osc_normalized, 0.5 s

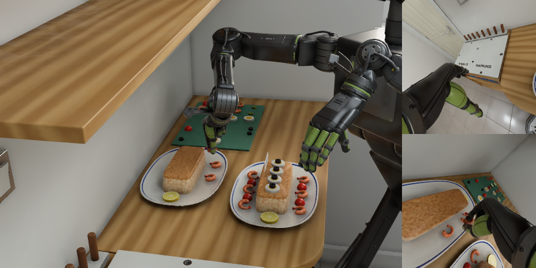R 387 -348 103, -1 -1 -100, -29 -96 1, 1, tips 15 36 125, 16 59 126, 6 44 69, -10 41 61, -21 40 55. L 431 178 317, 0 0 -100, -100 0 0, 96, tips 15 12 123, 21 -106 124, 4 -106 125, -13 -107 122, -28 -104 102. Base. Camera 1171 916 858, -46 -78 -43, -85 52 -4

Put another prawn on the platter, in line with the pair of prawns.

[0.467, 0.420, -0.052, -0.011, 0.000, -0.183, 1.00, 0.000, 0.000, 0.000, 0.000, 0.000, 0.000, 0.000, 0.000, 0.000, 0.000, 0.000, 0.000, 0.000, 0.000, 0.000, 0.000, 0.008, -0.001, -0.003, 0.002, 0.000, -1.00, 0.000, 0.000, 0.000, 0.000, 0.000, 0.000, 0.000, 0.000, 0.000, 0.000, 0.000, 0.000, 0.000, 0.000, 0.000, 0.000, 0.000, 0.000]
